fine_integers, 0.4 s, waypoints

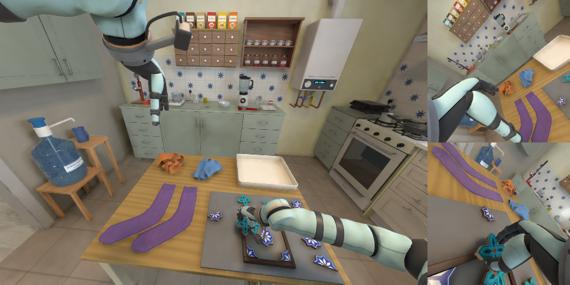R 464 -184 67, 1 0 -100, 91 41 1, 35, tips 13 16 104, 18 62 105, 3 65 105. L 463 68 527, 0 0 -100, -100 0 0, 81, tips 13 10 103, 18 -89 104, 3 -90 105. Base. Camera 149 -4 622, 87 -13 -48, -13 -99 2
46448,-18369,6705,17010,26336,117,3527,1297,1591,10433,1754,6218,10501,349,6538,10532,46328,6822,52650,22208,-22213,-23,8060,1271,1032,10332,1782,-8904,10426,344,-8953,10525,0,0,0

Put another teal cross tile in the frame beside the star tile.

40271,-20760,5705,14829,27674,180,2102,1407,3100,10122,1715,5351,10389,320,5846,10393,46374,6852,52737,22214,-22211,-17,8060,1271,1032,10332,1782,-8904,10426,344,-8953,10525,11,-60,10
